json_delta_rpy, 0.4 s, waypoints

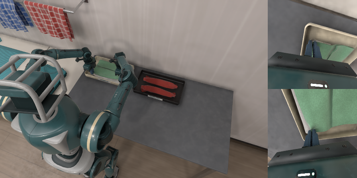R 578 -84 52, -8 -1 -100, 100 -1 -8, 3. L 566 164 36, -3 -1 -100, 100 1 -3, 5. Base. Camera -154 -472 1122, 52 21 -83, 33 -94 -3

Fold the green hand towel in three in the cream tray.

{"right": {"position": {"x": 0.2, "y": 0.0, "z": -0.1}, "rotation": {"roll": 0.0, "pitch": 0.1, "yaw": 0.0}, "grip": 0.00}, "left": {"position": {"x": 2.3, "y": -0.1, "z": 2.6}, "rotation": {"roll": 0.1, "pitch": 0.1, "yaw": 0.0}, "grip": 0.09}, "base": {"forward": 0.0, "left": 0.1, "turn_left": 0.0}}
